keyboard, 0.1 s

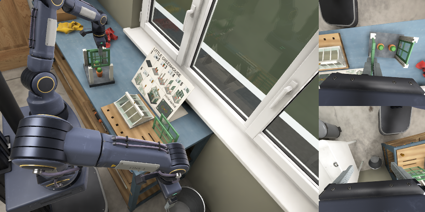R 122 739 260, 0 100 0, -42 0 91, 110. L -223 831 1071, 0 100 0, -39 0 92, 5. Base. Camera 1845, 12 76 64, 99 -16 0

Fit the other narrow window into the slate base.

L> f9 x5
